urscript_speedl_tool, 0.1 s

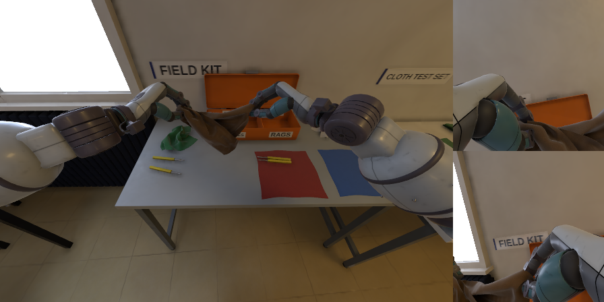R 84 272 445, -77 59 24, 0 -38 93, 0, tips 21 55 150, 31 68 154, 5 67 153. L -133 277 452, 54 69 49, 0 58 -82, 0, tips 21 -53 151, 31 -71 154, 6 -66 152. Base. Head 0 45. Camera 1447, 0 71 71, 100 0 0

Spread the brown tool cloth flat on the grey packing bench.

speedl(in_tool([0.040, 0.040, -0.062, -0.08, -0.21, -0.11]), a=5) # right
rq_move(255) # right
set_thumb([0.000, 0.000, 0.000]) # right
set_index([0.000, 0.000, 0.000]) # right
set_middle([0.000, 0.000, 0.000]) # right
speedl(in_tool([-0.024, 0.009, 0.007, -0.05, 0.09, -0.01]), a=5) # left
rq_move(255) # left
set_thumb([0.000, 0.000, 0.000]) # left
set_index([0.000, 0.000, 0.000]) # left
set_middle([0.000, 0.000, 0.000]) # left
set_base([0.000, 0.000, 0.00])
set_head([0.00, 0.00])
